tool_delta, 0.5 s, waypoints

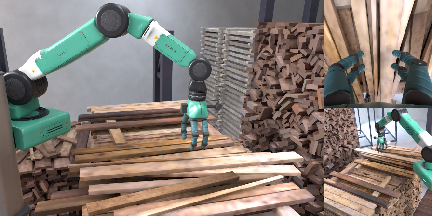R 114 401 887, -3 100 0, 24 1 -97, 67, tips 18 -41 147, 18 42 147, -18 41 147, -18 -41 146. Camera 542, 0 31 95, 100 -2 0

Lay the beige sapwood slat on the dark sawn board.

R505538503500500500499t500500500i500499500m500499500r500500500
